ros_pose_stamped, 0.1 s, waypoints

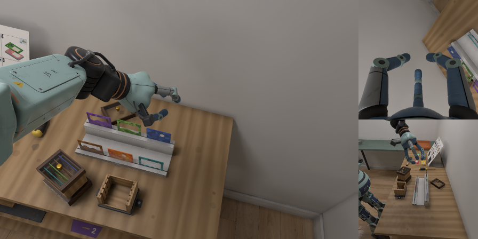R 536 -90 1170, 51 -56 -65, 0 75 -66, 39, tips 0 -28 146, 24 14 147, -24 14 147. Base. Camera 97 -197 1701, 59 9 -80, 28 -95 10
pose: {position: {x: 0.5363, y: -0.0902, z: 1.1699}, orientation: {x: -0.096, y: 0.903, z: -0.338, w: 0.249}}
gripper: {position: 0.0395}
thumb: {thumb_x: 0.0000, thumb_y: -0.0279, thumb_z: 0.1464}
index: {index_x: 0.0240, index_y: 0.0139, index_z: 0.1466}
middle: {middle_x: -0.0239, middle_y: 0.0138, middle_z: 0.1466}
base: {forward: 0.0000, left: 0.0000, turn_left: 0.000}

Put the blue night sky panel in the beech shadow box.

pose: {position: {x: 0.5491, y: -0.0792, z: 1.1535}, orientation: {x: 0.003, y: 0.915, z: -0.292, w: 0.279}}
gripper: {position: 0.0397}
thumb: {thumb_x: 0.0000, thumb_y: -0.0279, thumb_z: 0.1458}
index: {index_x: 0.0243, index_y: 0.0141, index_z: 0.1467}
middle: {middle_x: -0.0243, middle_y: 0.0139, middle_z: 0.1467}
base: {forward: 0.0002, left: -0.0001, turn_left: 0.000}
